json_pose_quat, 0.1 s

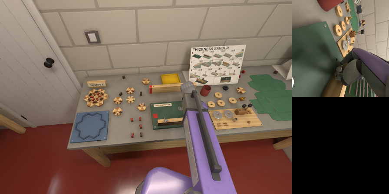R 557 16 45, -50 -15 -85, 42 -90 -9, 1, tips 14 33 122, 15 65 123, 7 32 76, -8 28 69, -17 30 59. Base. Camera 26 196 829, 57 20 -80, 33 -94 0
{"arm": {"position": [0.557, 0.016, 0.045], "rotation": [0.015, 0.938, 0.217, -0.270], "gripper": 0.001, "thumb": [0.014, 0.033, 0.122], "index": [0.015, 0.065, 0.123], "middle": [0.007, 0.032, 0.076], "ring": [-0.008, 0.028, 0.069], "little": [-0.017, 0.030, 0.059]}, "base": [0.000, 0.000, 0.000]}

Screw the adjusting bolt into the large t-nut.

{"arm": {"position": [0.558, 0.015, 0.046], "rotation": [-0.199, 0.884, 0.272, -0.324], "gripper": 0.010, "thumb": [0.014, 0.026, 0.122], "index": [0.014, 0.070, 0.123], "middle": [0.007, 0.034, 0.081], "ring": [-0.008, 0.030, 0.072], "little": [-0.017, 0.031, 0.064]}}
